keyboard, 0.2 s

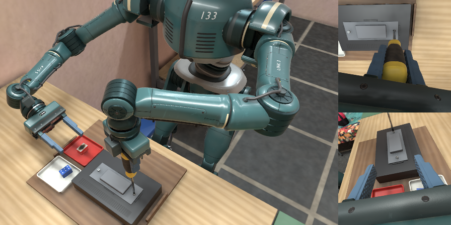R -289 638 501, 77 37 -52, -56 1 -83, 66. L -92 563 376, 0 100 0, 67 0 -75, 29. Base. Camera 773, 0 72 69, 100 0 0

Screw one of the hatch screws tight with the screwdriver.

L> d1 s1 e21 x28
